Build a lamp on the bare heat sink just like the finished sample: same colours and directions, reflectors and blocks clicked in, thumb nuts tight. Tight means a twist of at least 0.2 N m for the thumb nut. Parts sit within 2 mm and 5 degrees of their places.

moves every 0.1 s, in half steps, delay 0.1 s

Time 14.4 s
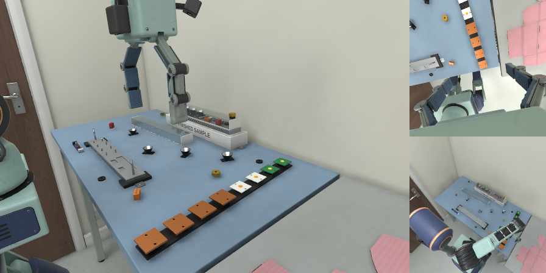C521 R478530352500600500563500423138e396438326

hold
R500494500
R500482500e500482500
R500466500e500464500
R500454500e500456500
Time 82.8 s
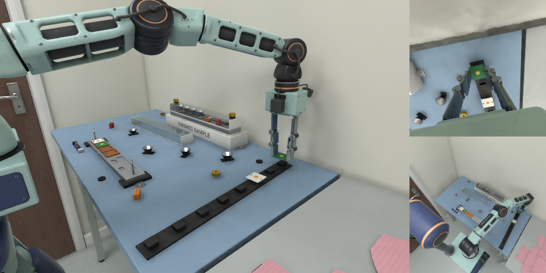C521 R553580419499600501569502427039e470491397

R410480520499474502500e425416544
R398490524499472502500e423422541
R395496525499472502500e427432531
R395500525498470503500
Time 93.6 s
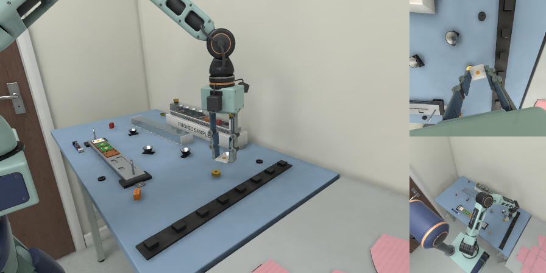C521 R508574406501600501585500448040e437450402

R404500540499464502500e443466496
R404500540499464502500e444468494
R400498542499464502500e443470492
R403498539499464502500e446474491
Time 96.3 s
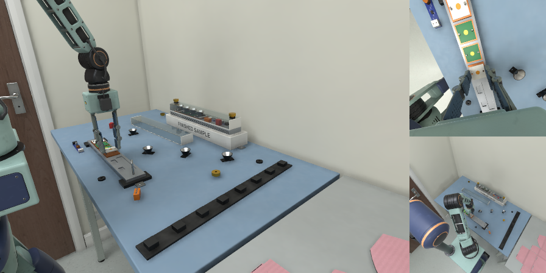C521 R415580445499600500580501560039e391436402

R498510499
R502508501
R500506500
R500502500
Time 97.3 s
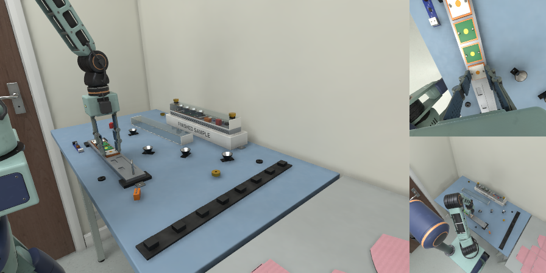C521 R415582444500600500579500561039e391437403

hold
hold
hold
R500498500
R500488500
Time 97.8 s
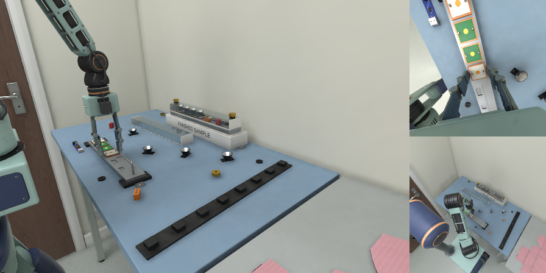C521 R415582444500600500579500561050e391437403

R499476504
R501466524e485492490
R501462549e483502501
R502470580500502500500
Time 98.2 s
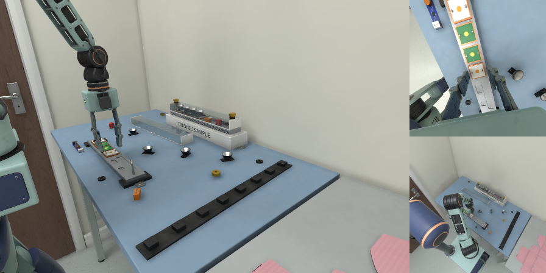C521 R415578446500600500579500561050e390435401

R503482605
R503494616500502500500
R503500616500504500500
R504502615
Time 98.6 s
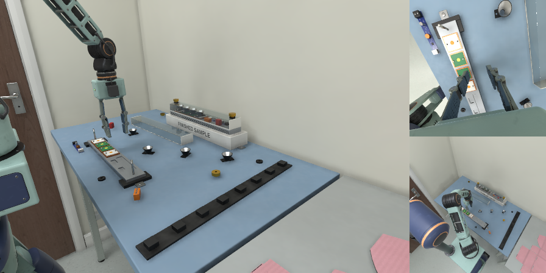C521 R415573468500600500580500560050e388442409

R503500616502502501500e501568560
R502500614502502501500
R501502608503502499500
R502514588503502499500
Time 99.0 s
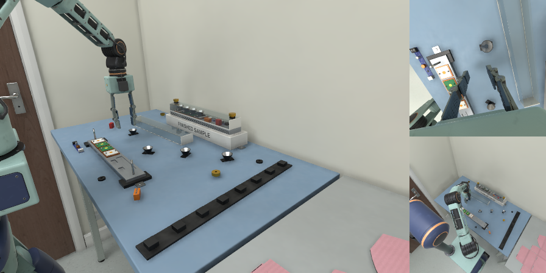C521 R415573493499600498581502558050e389457423

R503524562503502499500
R501526534
R500524514
R499514504
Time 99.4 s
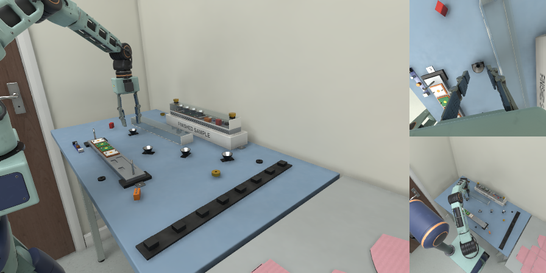C521 R415578507499600498582502557050e391471431

R502506501
R500502500
hold
hold
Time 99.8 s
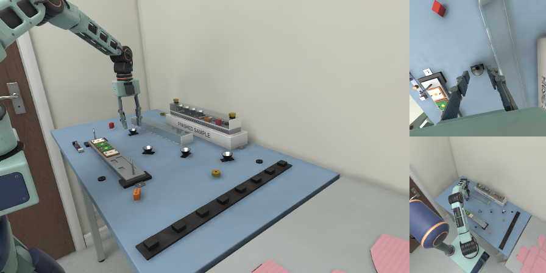C521 R415580507499600499582501557050e392472431

hold
hold
R500514500
R500528500502502501500
R500532500
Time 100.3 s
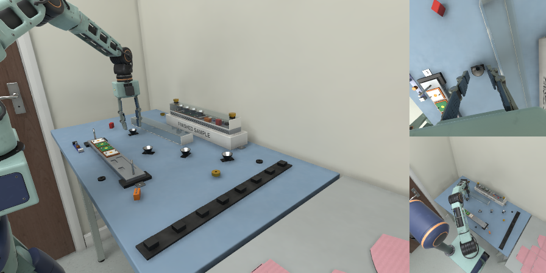C521 R415582507499600500582501557050e392472431

R500526500500500500500
R500516500
hold
hold
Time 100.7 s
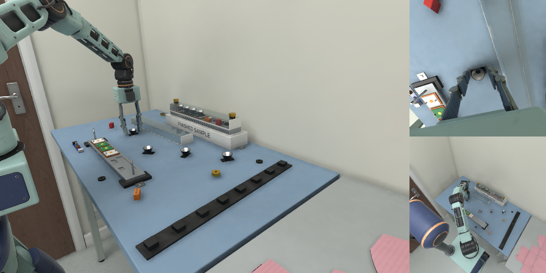C521 R415587507499600500582501557050e392475432

R500500500500500500474
R500500500
hold
hold
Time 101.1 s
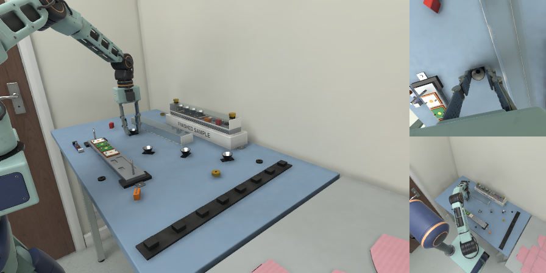C521 R415586507499600500582501557034e392475432

hold
hold
hold
hold
R500486500
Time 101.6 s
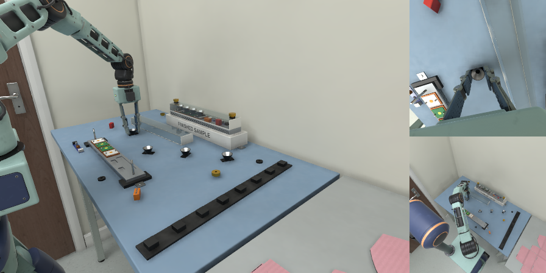C521 R415587507499600500582501557034e392475432

R498470496
R488456482
R476450467
R461444450500498500500e463432459
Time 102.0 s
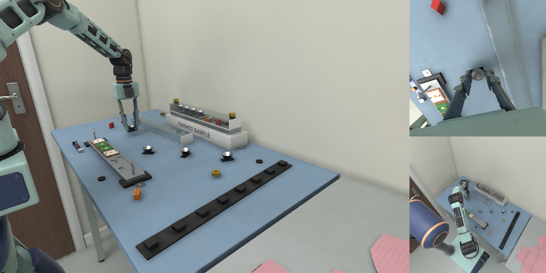C521 R413579505499600500582501557034e390466428

R449446435497496501500
R443448427497496501500
R444452425
R445460428498498499500
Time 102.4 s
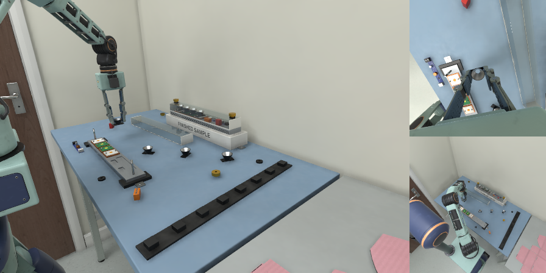C521 R404569492499600501581500559034e383453419

R446470433498496499500
R456500447497496501500e476474467
R469532463
R483554479
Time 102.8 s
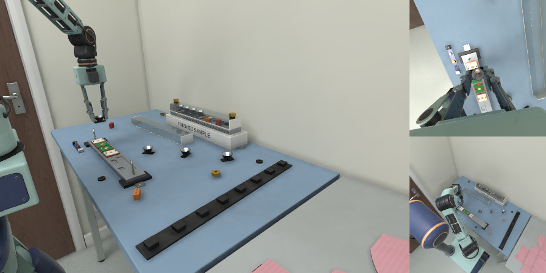C521 R392564477499600501580500561034e376443407

R490560489
R496550495
R498534499
R500518500
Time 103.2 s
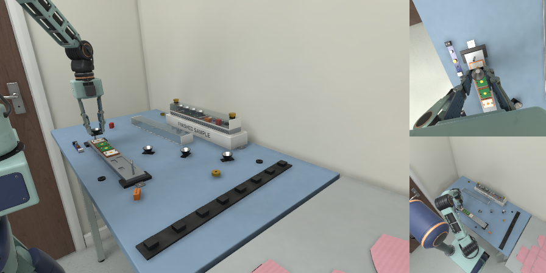C521 R390575475499600500580501560034e376446410

hold
R500502500
hold
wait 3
R500504500500498500500
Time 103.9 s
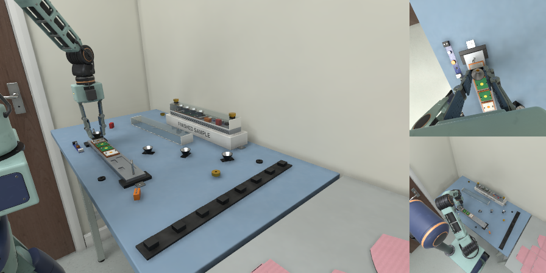C521 R390577475499600500580501560034e376447412

R500508500
R500510500500498500500
R500508500
R500506500
